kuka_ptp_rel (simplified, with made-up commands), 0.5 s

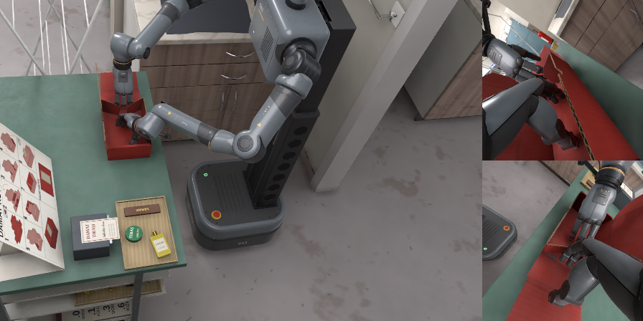R joints 46 35 -56 85 66 -74 -34, 564 -99 67, -3 -37 -93, 10 92 -37, 64, tips 17 6 123, 27 86 124, 6 87 125, -16 87 121. L joints 36 41 -58 89 73 -37 -58, 578 70 20, 34 -4 -94, -1 100 -5, 80, tips 16 2 124, 28 -95 125, 6 -95 125, -17 -94 121. Torso joints 800. Base. Camera 783 1263 1580, -31 -52 -79, -95 25 20

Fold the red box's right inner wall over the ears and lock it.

R: PTP_REL {A1 -0.24, A2 1.92, A3 1.06, A4 1.99, A5 0.83, A6 -1.09, A7 -0.18}
R: GRIP(64.2)
L: PTP_REL {A1 -0.04, A2 0.04, A3 0.02, A4 0.06, A5 -0.01, A6 0.01, A7 0.00}
L: GRIP(76.9)
L: SET_thumb({thumb_x 1.0, thumb_y -0.5, thumb_z -0.9})
